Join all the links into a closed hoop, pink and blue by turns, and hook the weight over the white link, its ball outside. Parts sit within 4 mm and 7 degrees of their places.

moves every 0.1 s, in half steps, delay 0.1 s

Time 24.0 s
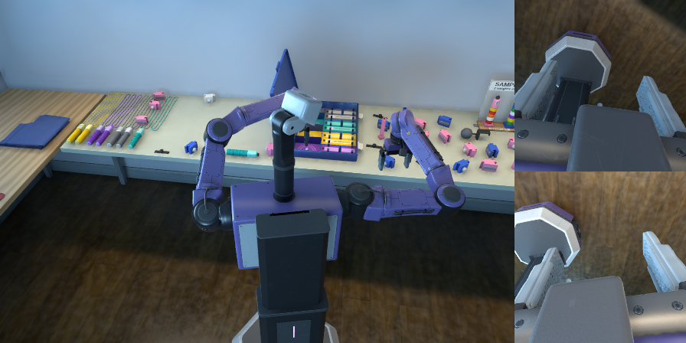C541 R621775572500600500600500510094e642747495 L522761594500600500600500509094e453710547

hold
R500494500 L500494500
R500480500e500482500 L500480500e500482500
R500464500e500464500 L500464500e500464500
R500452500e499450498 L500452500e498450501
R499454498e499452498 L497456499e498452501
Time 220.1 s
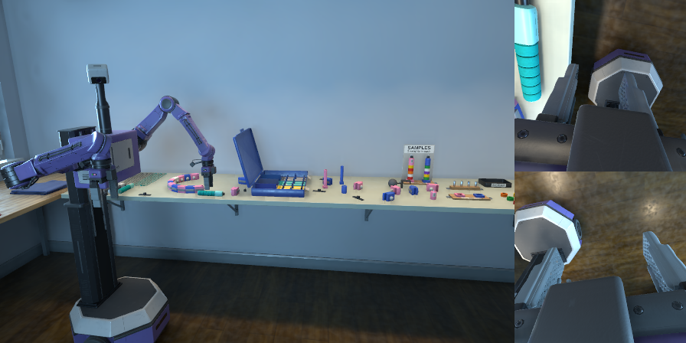C513 R355600565500600500481500402094e275572567 L427639736500600500478500403049e375522755

L509500479
hold
L500500500500502500500
L500500500
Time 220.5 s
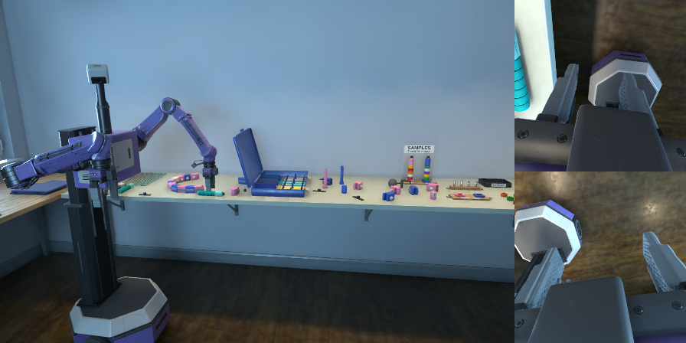C513 R355600565500600500481500402094e275572567 L428639731500600500475500403049e376523754

hold
hold
B502500499
B506500499
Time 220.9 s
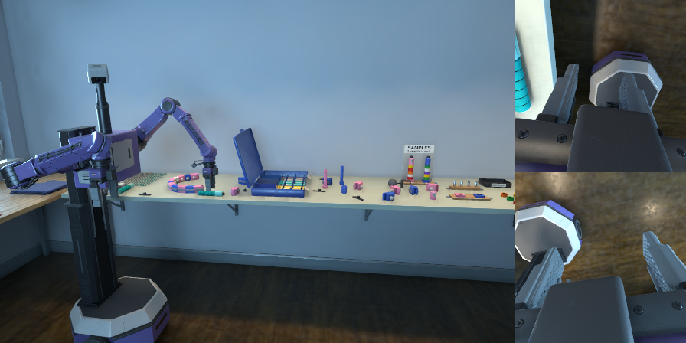C513 R355600565500600500481500402094e275572567 L428639731500600500474500404049e376523754

B510500500
B515500501
B520500501
B525500500
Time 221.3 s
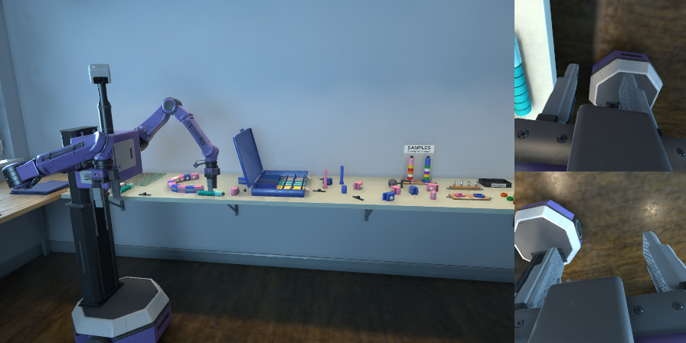C513 R359600564500600500480500402094e281572566 L433639730500600500474500404049e382523753

B529500500
B533500500
B537500501
B541500501
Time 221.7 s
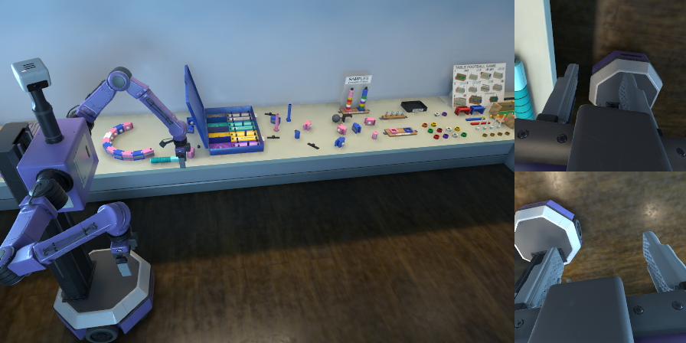C539 R408751435500600500516500401094e335723409 L419790616500600500509500400049e364674619

B545500501
B548500500
B552500500
B555500500
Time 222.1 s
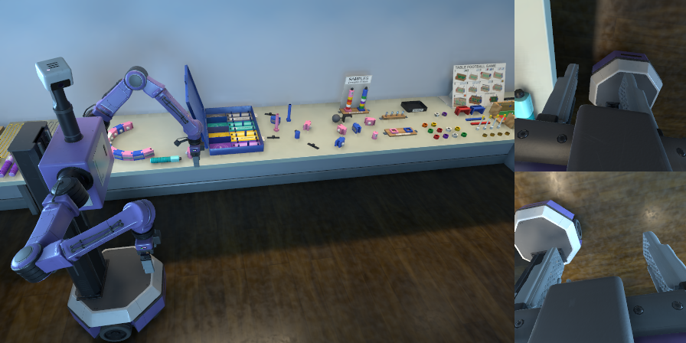C539 R427751438500600500516500401094e355723413 L438790620500600500509500400049e384674623

B558500501
B561500501
B564500501
B567500500
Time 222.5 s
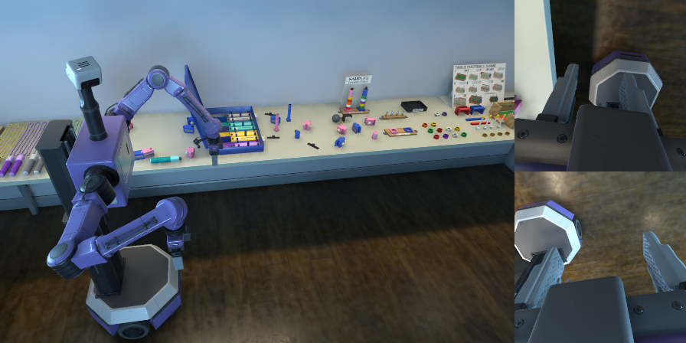C539 R452751442500600500516500401094e381723417 L463790624500600500509500400049e409674627

B569500501
B571500501
B573500501
B575500500
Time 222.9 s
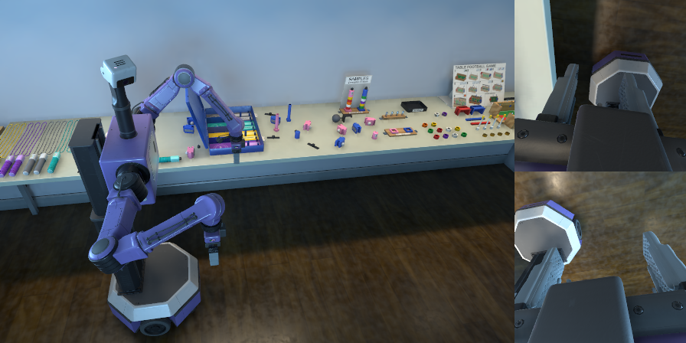C539 R481751447500600500517500401094e410723422 L492790629500600500510500400049e438674632

B576500501
B576500501
B577500501
B578500500
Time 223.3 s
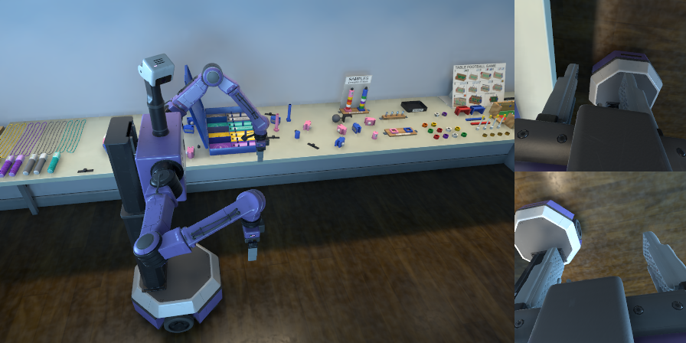C539 R513751453500600500517500401094e442723427 L523790634500600500510500400049e470674638

B578500501
B578500501
B578500501
B577500500
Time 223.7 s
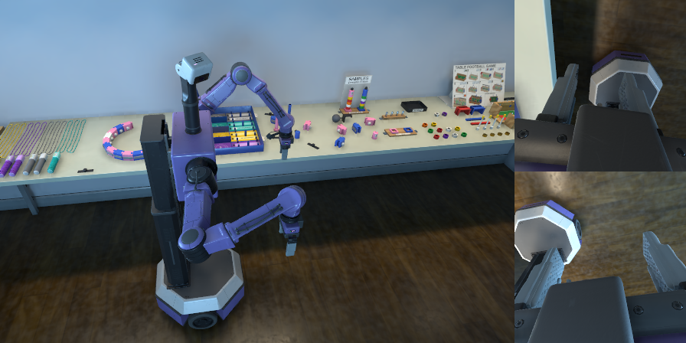C539 R546751459500600500517500401094e475723433 L556790640500600500510500401049e502674643

B576500501
B575500501
B574500501
B572500500
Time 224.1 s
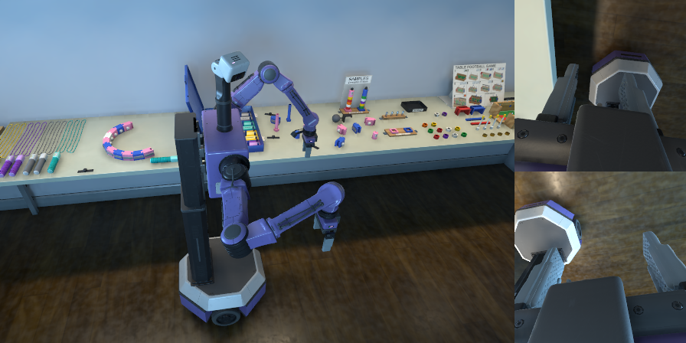C539 R578751464500600500517500401094e507723438 L587790646500600500510500401049e534674649

B570500501
B568500501
B565500501
B563500500
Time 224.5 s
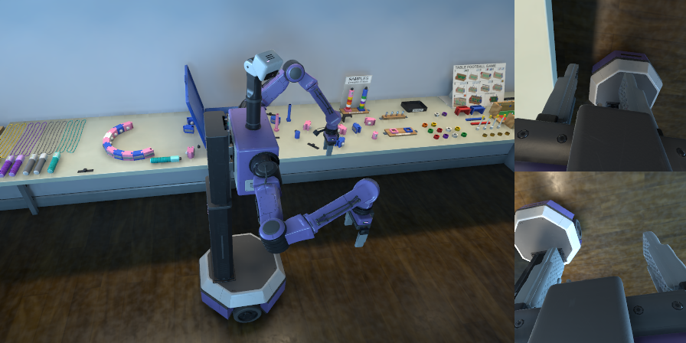C539 R607751469500600500517500402094e536723443 L616790651500600500510500401049e562674654

B560500500
B557500500
B554500501
B550500501
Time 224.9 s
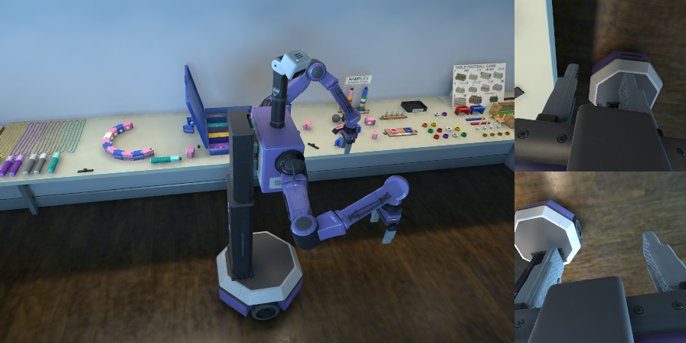C539 R632751474500600500517500402094e560723448 L641790656500600500510500401049e586674658

B547500501
B543500500
B539500500
B535500500
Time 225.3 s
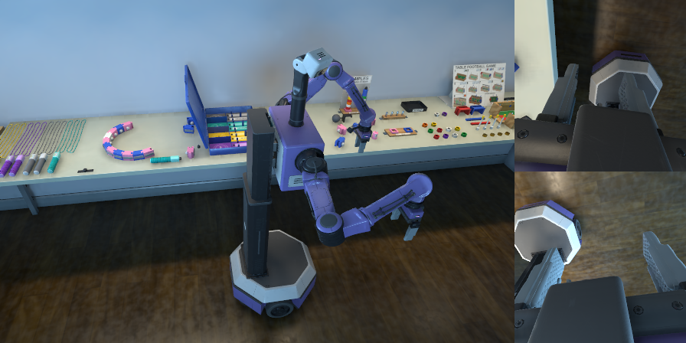C539 R651751477500600500517500402094e578723451 L660790659500600500511500401049e604674661

B531500500
B527500500
B522500500
B518500500
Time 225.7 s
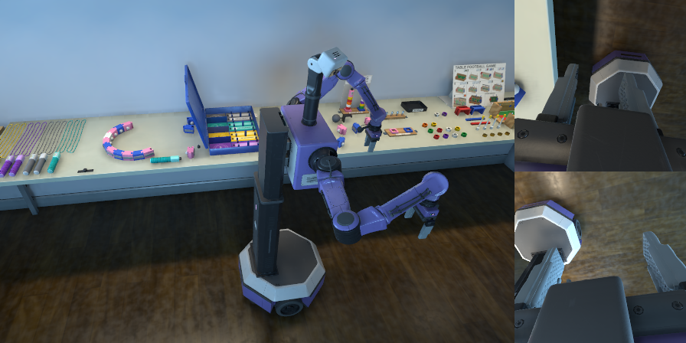C539 R664751480500600500518500402094e590723453 L672790661500600500511500401049e616674663

B514500500
B509500500
hold
hold
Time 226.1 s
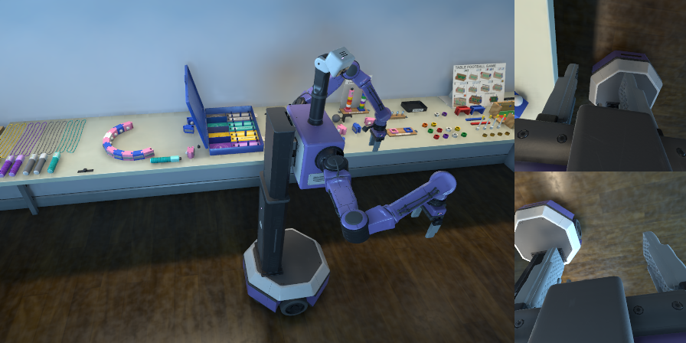C539 R669751481500600500518500402094e594723454 L677790662500600500511500401049e620674664

hold
hold
hold
L501500528500514500500
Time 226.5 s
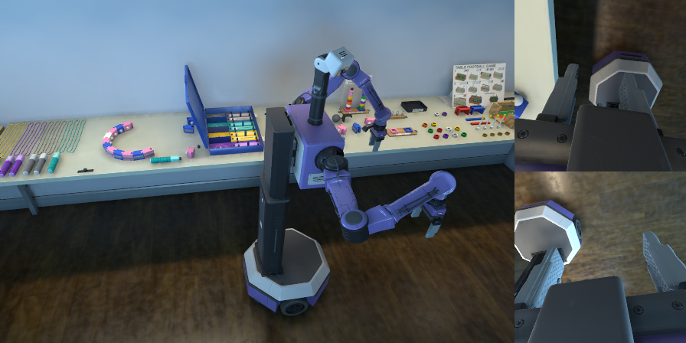C539 R668751480500600500518500402094e594723454 L677790662500600500511500401049e620674664

L498500560500532500500
L495500602500552500500
L494502632500568500500
L494502650500578500500
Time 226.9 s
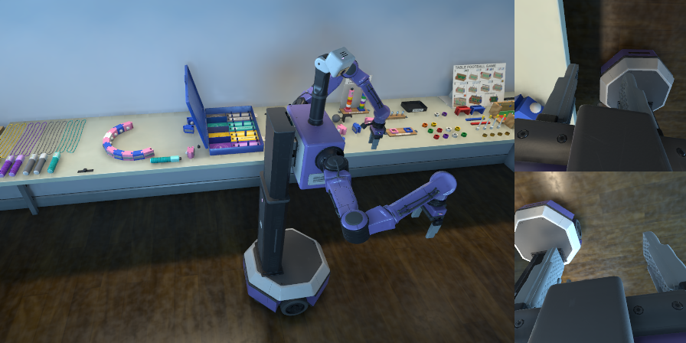C539 R668751480500600500518500402094e594723454 L676790672500600500492500400049e617676675

L495502656500582500500
L493500660502584500500
L493500660502584500500
L493500662502584500500
